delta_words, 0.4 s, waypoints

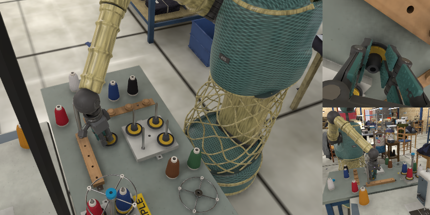R -171 942 753, 16 98 13, -64 0 77, 26. Base. Camera 980, 4 71 70, 100 -6 0

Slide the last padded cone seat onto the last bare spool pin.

R right 4 up 19 near 2 close 4 B500500500
